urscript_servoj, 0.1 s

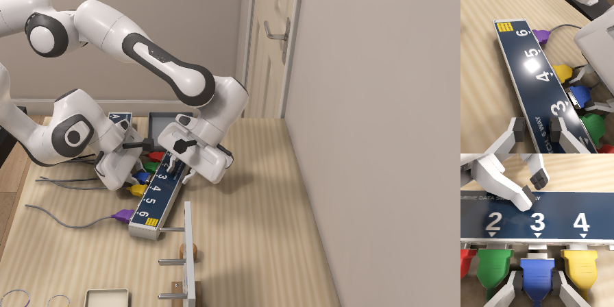R joints 83 56 -45 105 -1 11 -112, 616 82 23, 63 -9 -77, -14 -99 0, 30. L joints 6 69 14 46 26 91 71, 723 74 50, -50 -52 -69, -82 53 20, 30. Camera 865 -1100 992, -1 81 -59, 100 6 7
servoj([1.4404, 0.9712, -0.7866, 1.8394, -0.0260, 0.1903, -1.9495]) # right
rq_move(159) # right
servoj([0.1118, 1.2047, 0.2522, 0.8039, 0.4455, 1.5845, 1.2424]) # left
rq_move(160) # left

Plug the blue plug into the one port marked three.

servoj([1.4225, 0.9706, -0.7789, 1.8286, -0.0290, 0.1883, -1.9581]) # right
rq_move(255) # right
servoj([0.1092, 1.1945, 0.2512, 0.8329, 0.4471, 1.5679, 1.2335]) # left
